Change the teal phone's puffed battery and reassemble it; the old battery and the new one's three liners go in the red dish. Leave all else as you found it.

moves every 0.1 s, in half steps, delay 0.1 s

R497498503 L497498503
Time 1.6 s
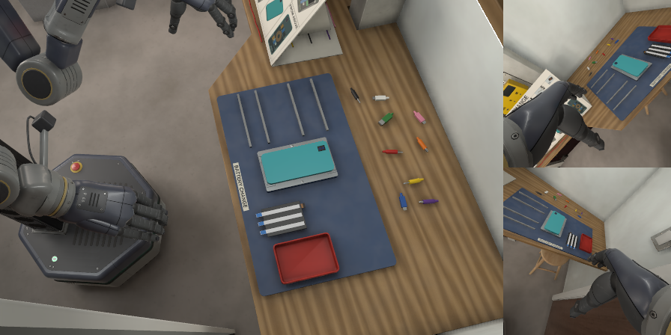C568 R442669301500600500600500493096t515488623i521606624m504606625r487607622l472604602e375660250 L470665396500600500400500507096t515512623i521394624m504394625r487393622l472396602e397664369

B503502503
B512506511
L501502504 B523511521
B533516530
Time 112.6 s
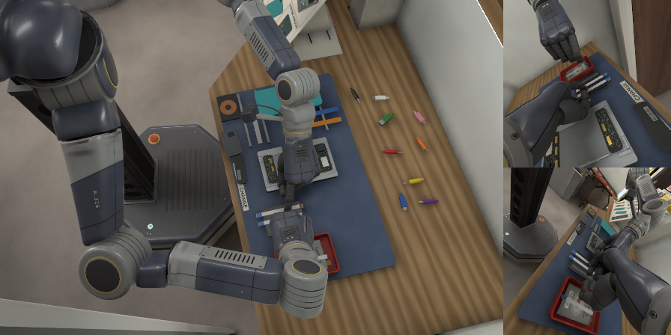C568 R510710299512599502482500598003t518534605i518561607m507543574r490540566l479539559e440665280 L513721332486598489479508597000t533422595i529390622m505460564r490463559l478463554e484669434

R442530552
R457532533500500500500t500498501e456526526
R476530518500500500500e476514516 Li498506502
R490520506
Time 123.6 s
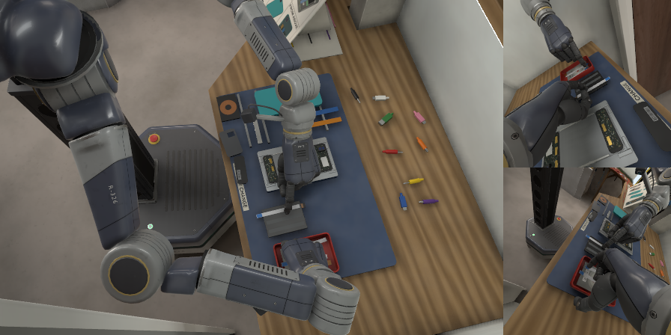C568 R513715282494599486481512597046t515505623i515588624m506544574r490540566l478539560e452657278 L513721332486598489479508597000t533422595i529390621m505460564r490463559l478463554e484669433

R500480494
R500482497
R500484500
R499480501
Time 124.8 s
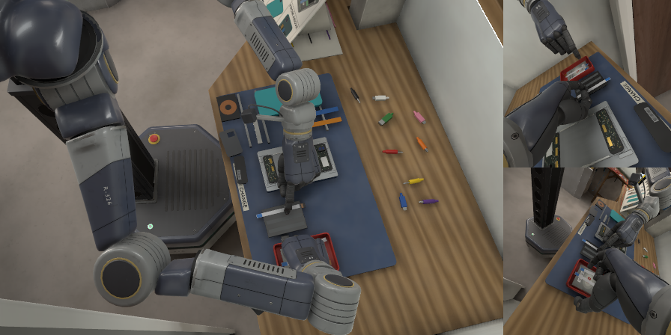C568 R513708283497599487481512597041t515507621i515582618m506544574r490540566l478539560e449656276 L513721331486598490479507598000t533422595i528392622m505460564r490463559l478463554e484669433

R482502549517498483500t500510491i501491498e457532509 L499496496i499503501
R477506555517498480500t501509497i502488500e451536514 L497494497503498500500i499502501
R471512561514498482500t501512499i501488500 L496488501503496500500
R465516566512498487500i501494500 L496484504501496499500
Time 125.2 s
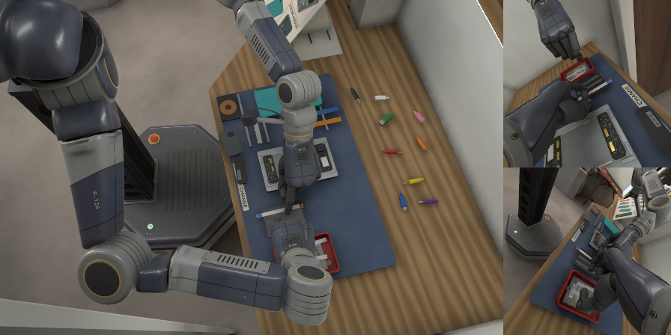C568 R510709293511599499481503598020t517521607i517569608m506544574r490540566l478539560e439663279 L513720330486599491479506598000t533422595i527397624m505460564r490463559l478463554e485668431

R461518567i500497500 L497488505i501495498
R460520563t500503500 L497496505500498500500i502494497
R463522555t500499499i501493497m500500499r500500499l501501499e466528525 Li502494498
R470520545t500499500i500499500m500500501r499500500l501500500e470520521
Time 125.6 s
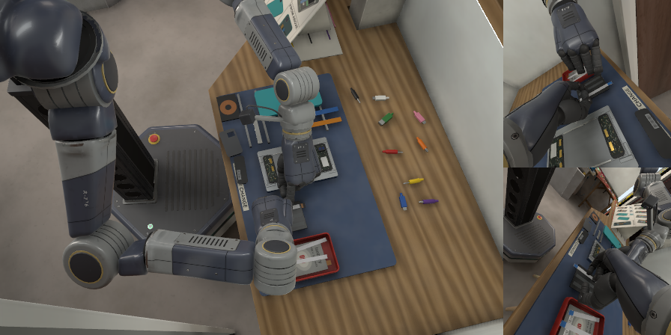C568 R503713307517599504480500598008t517530606i518563608m506544574r490540566l478539560e429673286 L513718330486599491476505597000t533422595i528393622m505460564r490463559l478463554e485667432

R481520527t500502499i500497499m500501500
R491522511501500499500t501510496i501493496m500500498r500501498l500500498
R496516504t500501500i500500499m499500500r501500500l500501500
R497504503t500499501i499504501m500500501r500500501l500500501
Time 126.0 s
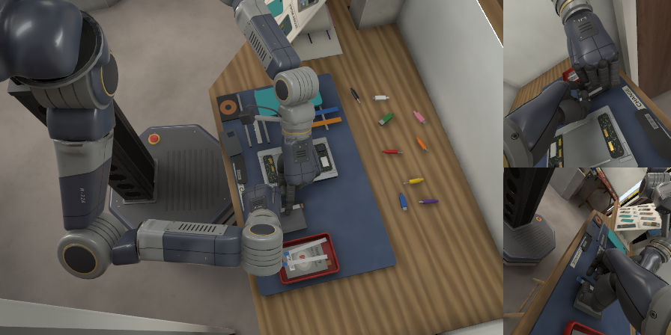C568 R499718314517598504480499598003t518533605i519558606m506544573r490540565l479539559e424676290 L513718330486599491476505597000t533422595i529390622m505460564r490463559l478463554e485668432

Ri499506503 L499498501
Rt500499501
R499500501 L499500501
R499512501 L499508501
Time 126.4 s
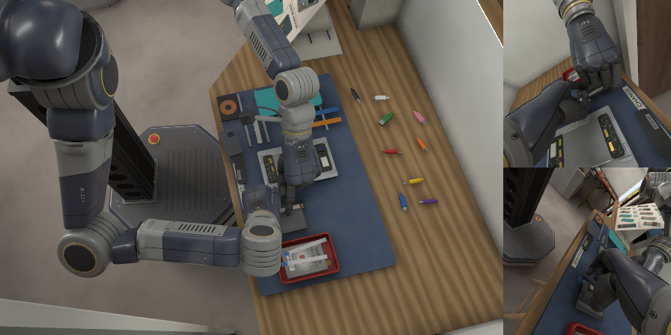C568 R499719314517598504480499598005t518532606i518561608m506544574r490540566l479539560e424677290 L513718330486599491476505597000t533422595i529390622m505460564r490463559l478463554e485667432

R497522503 L497516503500502500500
R497522503 L497518503
R499516501 L497514503e503498497
R497508500 L497512503
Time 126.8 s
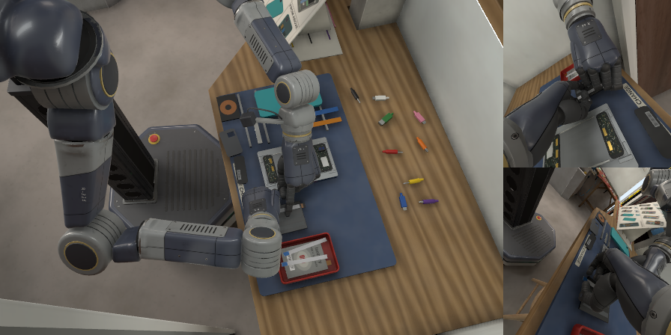C568 R498723314517598505480499598005t518532606i518562608m506544574r490540566l479539560e424678292 L513721330486599492477505597000t533422595i529390622m505460564r490463559l478463554e484668432

L497514503
R499500501 Li499501500
hold
Li498503501
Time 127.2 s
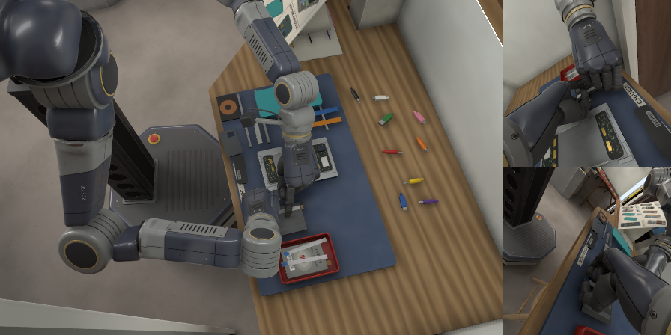C568 R498724314517598504480499598005t518532606i518562608m506544574r490540566l479539560e424678292 L513722330486599490477507597000t533422595i530387620m505460564r490463559l478463554e485668432

Li498505502
Rt500504500i500496500
Rt500505500i500495500
Rt500499500i501495500 Li498506502
Rt500498500i501495500
